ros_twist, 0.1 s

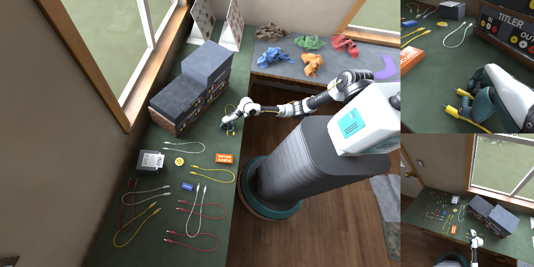R 475 -219 1, 2 50 -87, 100 -6 -1, 11, tips 18 28 106, 17 65 108, 6 43 74, -10 40 66, -21 39 60. Base. Camera 704 363 1054, -4 -48 -88, -100 3 3

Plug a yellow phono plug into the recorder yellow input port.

twist: {linear: {x: 0.002, y: 0.000, z: -0.004}, angular: {x: 0.00, y: 0.00, z: 0.00}}
gripper: {position: 0.012}
thumb: {thumb_x: 0.000, thumb_y: 0.000, thumb_z: 0.000}
index: {index_x: 0.000, index_y: 0.000, index_z: 0.000}
middle: {middle_x: 0.000, middle_y: 0.000, middle_z: 0.000}
ring: {ring_x: 0.000, ring_y: 0.000, ring_z: 0.000}
little: {little_x: 0.000, little_y: 0.000, little_z: 0.000}
cmd_vel: {linear: {x: 0.000, y: 0.000}, angular: {z: 0.00}}
